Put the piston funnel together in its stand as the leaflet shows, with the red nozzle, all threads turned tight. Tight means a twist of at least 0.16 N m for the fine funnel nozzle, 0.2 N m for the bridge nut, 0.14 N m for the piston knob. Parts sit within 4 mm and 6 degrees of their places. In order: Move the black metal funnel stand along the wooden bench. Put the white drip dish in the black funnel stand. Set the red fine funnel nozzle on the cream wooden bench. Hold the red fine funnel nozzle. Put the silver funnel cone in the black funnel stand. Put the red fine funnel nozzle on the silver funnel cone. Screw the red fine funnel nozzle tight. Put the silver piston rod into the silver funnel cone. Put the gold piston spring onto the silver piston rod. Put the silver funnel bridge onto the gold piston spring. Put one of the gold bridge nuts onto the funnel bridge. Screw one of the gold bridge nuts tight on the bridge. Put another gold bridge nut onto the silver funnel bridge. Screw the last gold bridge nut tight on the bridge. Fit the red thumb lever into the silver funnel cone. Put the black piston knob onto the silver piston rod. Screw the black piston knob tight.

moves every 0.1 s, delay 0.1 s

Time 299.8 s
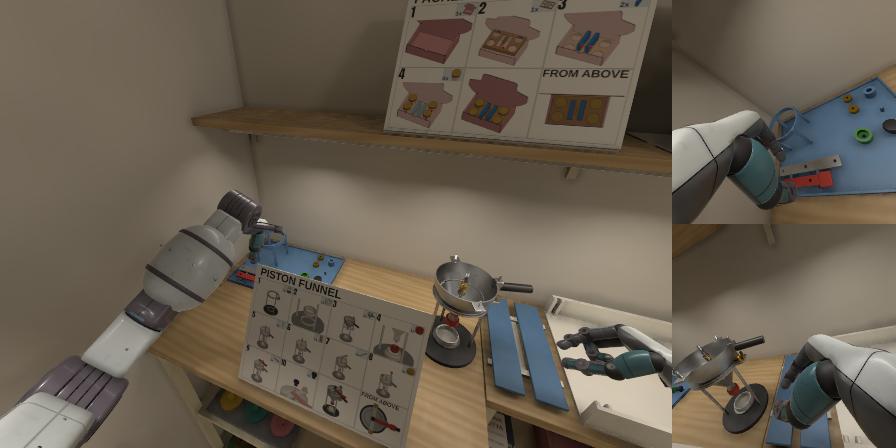C532 R622632331432565535545500589010t521537653i523580654m508554593e669541192 L434636423479598501500501400021t521470653i522413655m508446593e391622303

L499516503501506504500t500499500i500503500m500500501
L499516503501506504500t500497500i500503500m500500501
L499516503501507505500t502480495i503520495m500500497
L498516504501507505500t500499500i500500501m500499500
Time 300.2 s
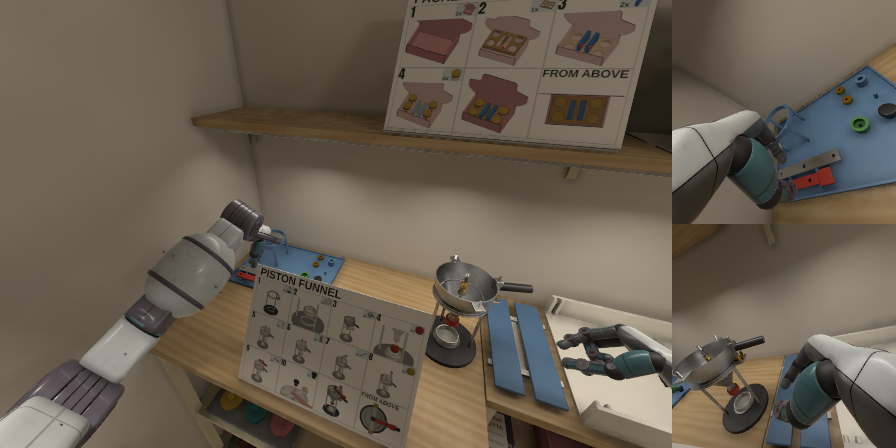C532 R622632331432565535545500589010t521537653i523580654m508554593e669541192 L434643425473596504491502400016t522468653i523418655m508446593e390622302

L498516504501506504500t500495499i501505499m500500499
L498516504501506504500t499509503i499489503m500500502
L498516503501507505500i499494501
L498515503501507505500
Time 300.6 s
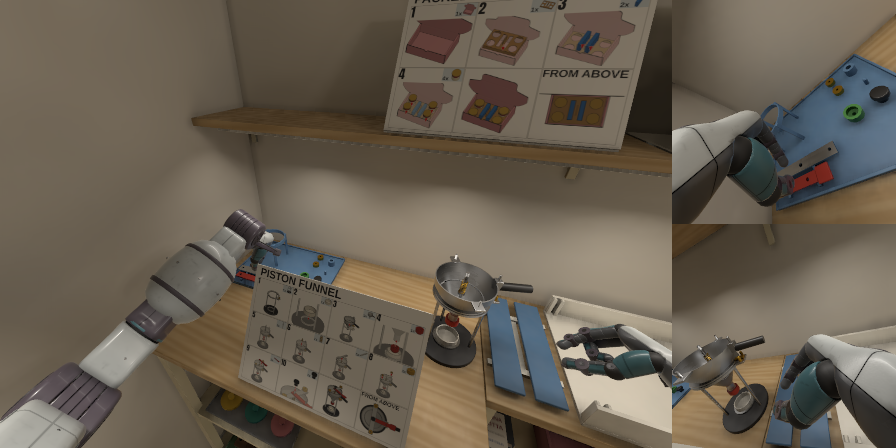C532 R622632331432565535545500589010t521537653i523580654m508554593e669541192 L433649427467594507482501402006t522461652i524424654m508445592e389623300

L498516503501507504500
L498516504500506504500t500501500
L499515504501506504500
L500513506501507505500
